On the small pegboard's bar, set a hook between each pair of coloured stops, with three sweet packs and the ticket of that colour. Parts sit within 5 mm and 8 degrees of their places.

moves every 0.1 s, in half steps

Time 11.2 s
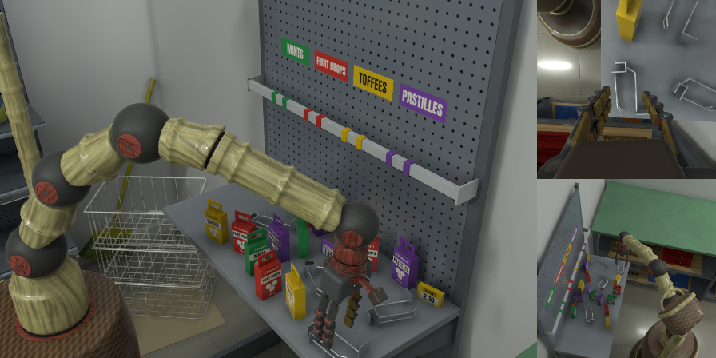C530 R528714465491599511578500563061e438609483

R495538504
R496540505500498500479
R495536506
R494524505
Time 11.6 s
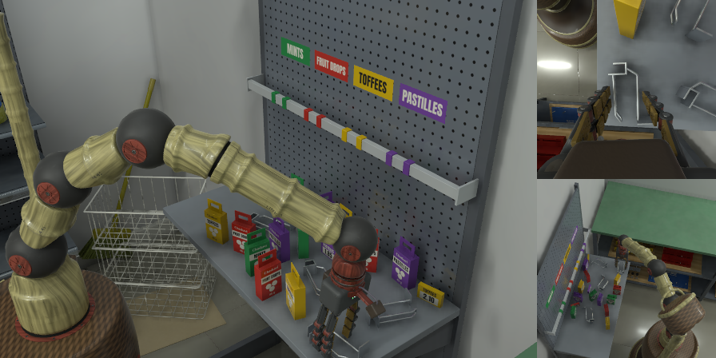C530 R527723466490599511577500564061e440611483

R496512502
hold
hold
hold
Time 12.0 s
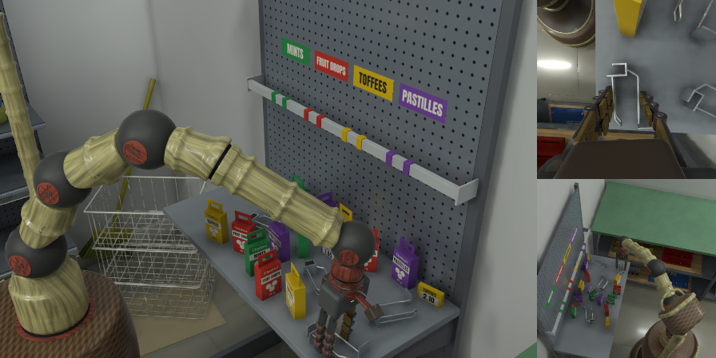C530 R527724466491599511577500564048e441612483

hold
hold
hold
R497484500500500500490
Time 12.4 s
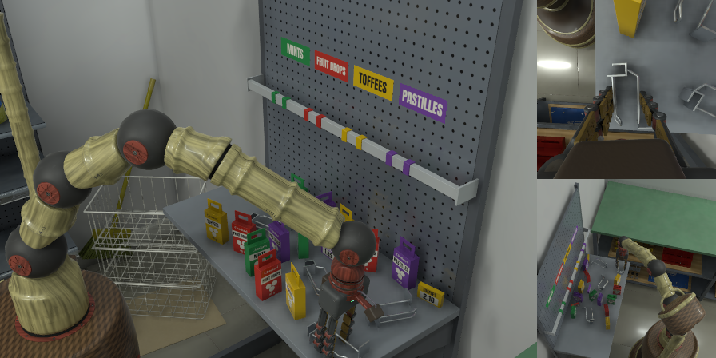C530 R527724466490599511577500564047e441612483

R499470502
R500458503500502497500
R500456507499506494500
R500444520496510489500
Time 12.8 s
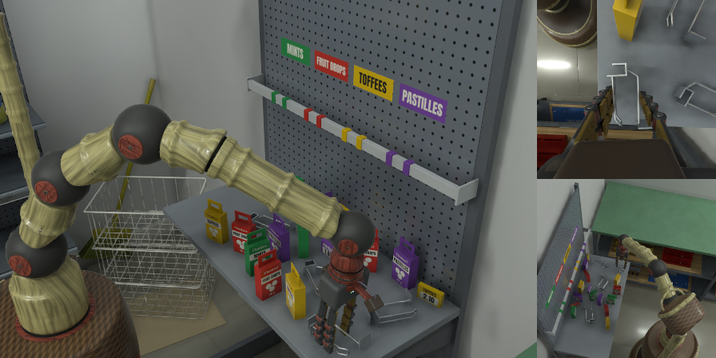C530 R527718467492599511578499562047e438608484

R501426531493516482500
R501406541491520476500
R501398546489524472500
R502396547490524470500
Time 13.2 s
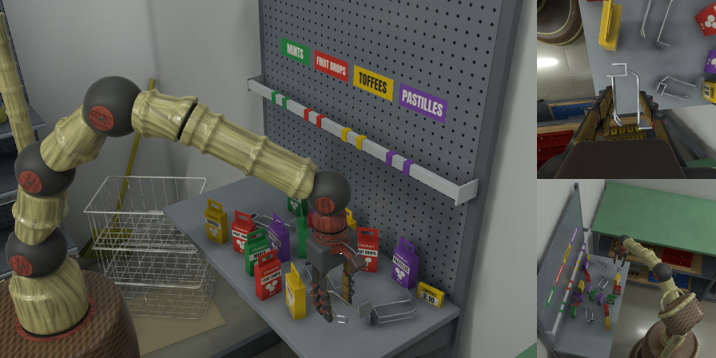C530 R528701474509599505585489551047e424596491

R504396548492524471500
R504398548495524471500
R504398548495526471500
R504402548496524469500
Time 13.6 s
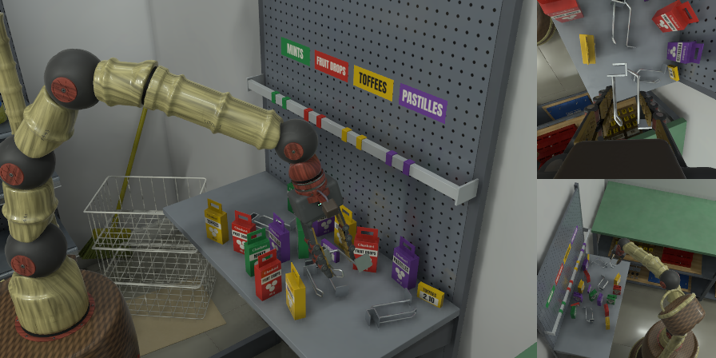C530 R528681484530595496589473537047e407587499

R503404550496524469500
R501412551496524469500
R503414552497524468500
R506420555497524468500
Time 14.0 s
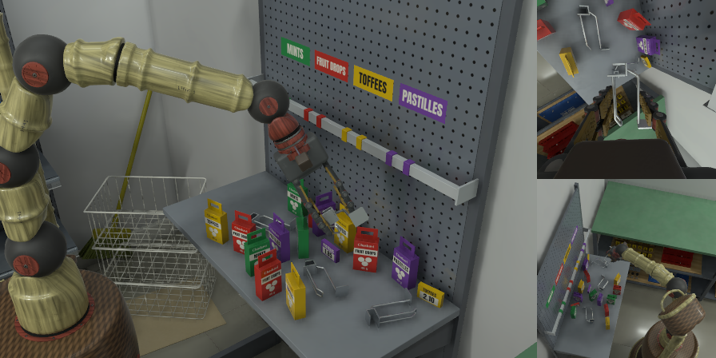C530 R529663495549586485586454522047e392582504

R505424556497524468500
R504432558494524468500
R504436558494524468500
R504442561497524468500
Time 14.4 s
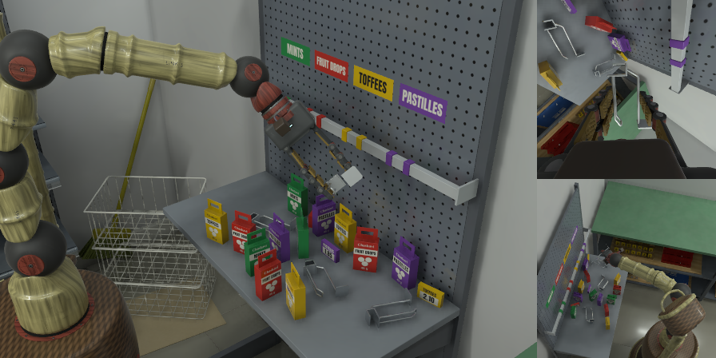C530 R531649507564572472576436511047e385581508

R504446561497522468500
R504452561495522466500
R504458561495522466500
R504464561495524466500
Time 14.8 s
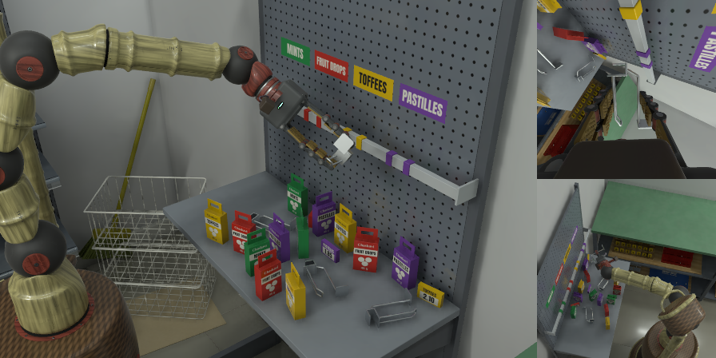C530 R532639520573555459561421502047e385583512

R502470560495524466500
R502478557494522465500
R499482554494522465500
R497490550495522466500
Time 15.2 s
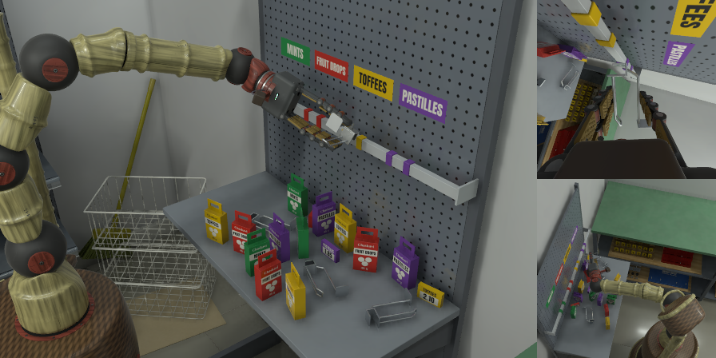C530 R533635533576535445540408497047e391587519

R497496548495524466500
R496504542494524465500
R494510538493522467500
R493514532493518470500
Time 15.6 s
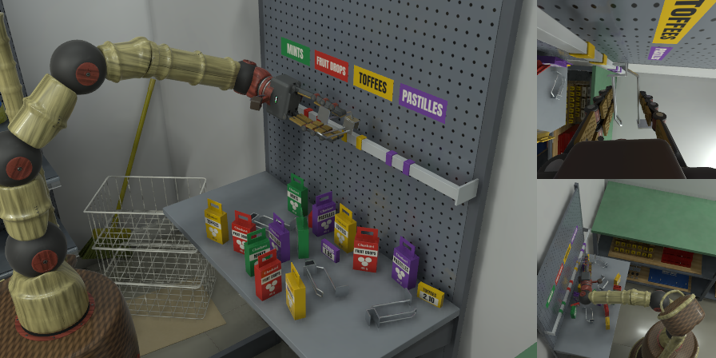C530 R532635543572514432516401497047e401594530

R493514525494516475500
R494510515495512481500
R496508509497508488500
hold
